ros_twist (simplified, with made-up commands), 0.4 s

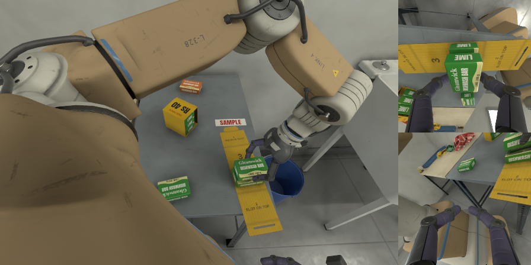R 200 3 863, -38 81 -45, 83 9 -54, 13, tips 0 -15 146, 0 14 147. L 354 189 868, -33 18 -93, -46 -89 -1, 52, tips 0 34 146, 0 -34 146. Base. Head 53 51. Camera 66 60 1376, 37 50 -78, 80 -60 0

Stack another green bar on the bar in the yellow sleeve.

right_twist: {linear: {x: 0.000, y: 0.000, z: 0.000}, angular: {x: 0.00, y: 0.00, z: 0.00}}
right_gripper: {position: 0.013}
right_thumb: {thumb_x: 0.000, thumb_y: 0.000, thumb_z: 0.000}
right_index: {index_x: 0.000, index_y: 0.000, index_z: 0.000}
left_twist: {linear: {x: 0.002, y: -0.001, z: -0.028}, angular: {x: 0.00, y: 0.00, z: 0.00}}
left_gripper: {position: 0.037}
left_thumb: {thumb_x: 0.000, thumb_y: 0.000, thumb_z: 0.000}
left_index: {index_x: 0.000, index_y: 0.000, index_z: 0.000}
cmd_vel: {linear: {x: 0.000, y: 0.000}, angular: {z: 0.000}}
head: {pan: 0.00, tilt: 0.00}
